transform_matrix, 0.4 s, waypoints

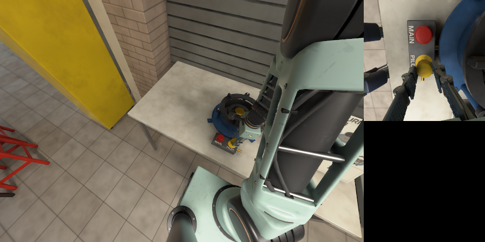R 336 48 101, 0 0 -100, 97 25 0, 33. Base. Camera -21 168 709, 45 25 -86, 49 -87 0
matrix: -0.250 0.968 0.000 0.336 0.968 0.250 -0.004 0.048 -0.004 -0.001 -1.000 0.101; gripper: 0.033
base: 0.000 0.000 0.000

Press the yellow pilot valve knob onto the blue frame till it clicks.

matrix: -0.249 0.968 0.001 0.335 0.968 0.249 -0.004 0.048 -0.004 0.000 -1.000 0.085; gripper: 0.000
